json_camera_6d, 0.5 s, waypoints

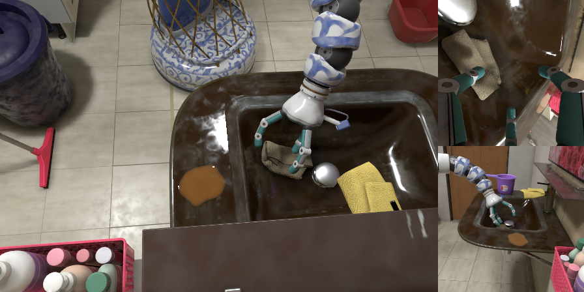R 150 15 753, -32 83 46, -68 13 -72, 103, tips 0 -59 147, 52 30 147, -52 30 146. Camera 1489, 6 -39 -92
{"arm": {"position": [0.150, 0.015, 0.753], "rotation": [0.653, 0.548, -0.522, -0.685, 0.134, -0.717], "gripper": 0.103, "thumb": [0.000, -0.059, 0.147], "index": [0.052, 0.030, 0.147], "middle": [-0.052, 0.030, 0.146]}}

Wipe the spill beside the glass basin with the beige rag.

{"arm": {"position": [0.144, 0.038, 0.791], "rotation": [0.655, 0.547, -0.522, -0.684, 0.136, -0.716], "gripper": 0.088, "thumb": [0.000, -0.054, 0.147], "index": [0.045, 0.026, 0.146], "middle": [-0.042, 0.024, 0.146]}}
